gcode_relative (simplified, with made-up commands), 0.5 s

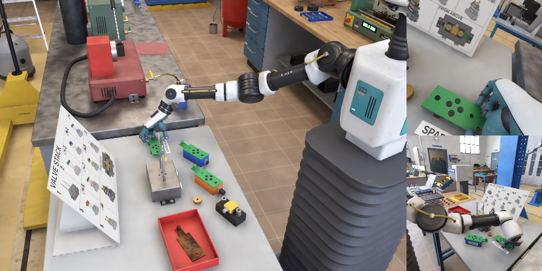R 480 -613 828, 6 25 -97, 97 -23 0, 25, tips 17 18 107, 16 74 108, 6 43 74, -10 40 65, -21 40 59. Base. Camera 906 539 1725, -41 -71 -58, -88 48 2

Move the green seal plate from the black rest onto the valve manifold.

G91 G1 X-0.5 Y1.5 Z71.3 A0.0 B0.0 C0.0 S10.5
M100 (thumb) 1.0 8.0 -2.3
M100 (index) 1.1 -5.8 -1.7
M100 (middle) 0.0 0.1 -3.7
M100 (ring) 0.0 0.0 -4.1
M100 (little) 0.7 1.1 -2.5
